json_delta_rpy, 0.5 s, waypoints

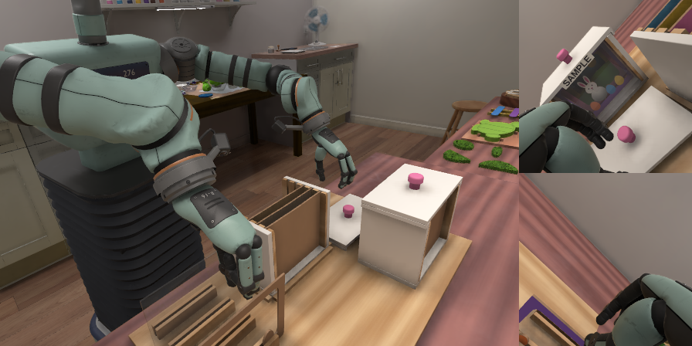R 688 -233 948, 2 0 -100, 98 -19 1, 6, tips 12 26 105, 13 52 105, 5 37 62. L 611 170 877, 0 0 -100, -99 12 0, 38, tips 13 -14 104, 18 -64 105, 4 -65 105. Base. Camera 877 -419 1207, -56 70 -43, 80 60 -7

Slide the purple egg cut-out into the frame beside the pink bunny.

{"right": {"position": {"x": 1.1, "y": -0.8, "z": -21.9}, "rotation": {"roll": -0.1, "pitch": -0.2, "yaw": 0.0}, "thumb": {"thumb_x": 0.0, "thumb_y": 0.1, "thumb_z": 0.0}, "index": {"index_x": -0.1, "index_y": -0.1, "index_z": 0.0}, "middle": {"middle_x": 0.0, "middle_y": 0.0, "middle_z": 0.1}}, "left": {"position": {"x": -0.1, "y": 0.3, "z": 0.1}, "thumb": {"thumb_x": 0.4, "thumb_y": -0.1, "thumb_z": 0.0}, "index": {"index_x": 0.0, "index_y": -0.2, "index_z": 0.0}, "middle": {"middle_x": 0.0, "middle_y": -0.8, "middle_z": 0.1}}, "base": {"forward": -0.1, "left": 0.1, "turn_left": 0.0}}
